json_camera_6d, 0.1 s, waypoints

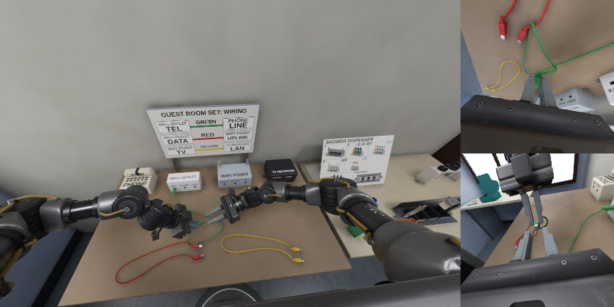R -88 277 656, -90 43 -7, -36 -65 67, 23. L -145 297 643, 47 49 73, -36 -65 67, 12. Base. Camera 1621, 0 -71 -70
{"right": {"position": [-0.088, 0.277, 0.656], "rotation": [-0.244, -0.627, -0.740, -0.358, -0.651, 0.670], "gripper": 0.023}, "left": {"position": [-0.145, 0.297, 0.643], "rotation": [-0.809, 0.572, 0.131, -0.356, -0.655, 0.667], "gripper": 0.012}, "base": [0.000, 0.000, 0.000]}

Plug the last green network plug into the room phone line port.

{"right": {"position": [-0.097, 0.281, 0.656], "rotation": [-0.244, -0.627, -0.740, -0.358, -0.651, 0.669], "gripper": 0.023}, "left": {"position": [-0.145, 0.297, 0.643], "rotation": [-0.817, 0.560, 0.136, -0.343, -0.663, 0.666], "gripper": 0.000}, "base": [0.000, 0.000, -0.001]}
